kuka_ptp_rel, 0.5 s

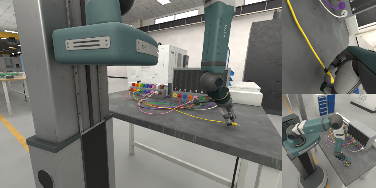R joints -39 65 116 -45 -38, 447 300 16, 40 -16 -90, 37 93 0, 1, tips 17 34 106, 19 56 108, 6 43 67. Torso joints 820. Base. Camera 261 -334 260, -34 92 -20, 94 35 0

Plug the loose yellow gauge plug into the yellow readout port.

PTP_REL {A1 -0.07, A2 -1.21, A3 0.89, A4 0.29, A5 0.05}
GRIP(0.0)
SET_thumb({thumb_x -0.1, thumb_y -1.1, thumb_z 0.1})
SET_index({index_x -0.5, index_y 1.0, index_z 0.1})
SET_middle({middle_x 0.0, middle_y 1.1, middle_z -2.7})
